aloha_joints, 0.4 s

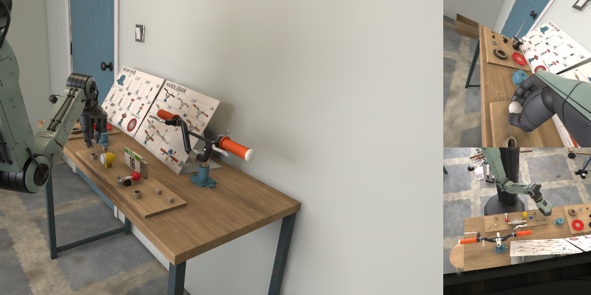R joints -75 8 120 4 -91 -7, 181 500 61, 1 0 -100, 13 99 0, 25, tips 19 34 148, 31 77 150, 8 78 149, -13 49 72. Torso joints 594. Base. Camera 451 -726 498, 17 93 -33, 98 -14 11
[-1.304, 0.142, 2.088, 0.075, -1.584, -0.116, 0.22, 0.019, 0.034, 0.148, 0.031, 0.077, 0.150, 0.008, 0.078, 0.149, -0.013, 0.049, 0.072, 0.594, 0.000, 0.000, 0.000]

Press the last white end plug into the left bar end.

[-1.304, 0.169, 2.115, 0.075, -1.641, -0.112, 0.09, 0.023, 0.059, 0.140, 0.029, 0.064, 0.146, 0.008, 0.066, 0.144, -0.013, 0.051, 0.068, 0.594, 0.000, 0.000, 0.000]
